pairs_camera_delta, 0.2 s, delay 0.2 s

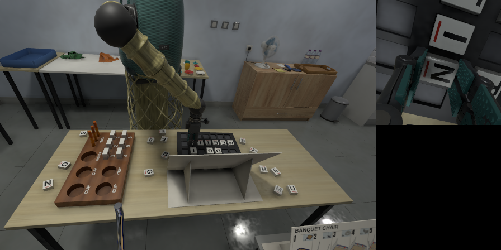R 25 92 1005, -9 80 59, 7 59 -80, 41. Base. Camera 705, 9 -80 -59

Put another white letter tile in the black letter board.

position x=+0 y=+0 z=+1 rotation rx=+0.1 ry=-0.3 rz=-0.2 grip=+11 | base forward=+0 left=+0 turn_left=+0.0
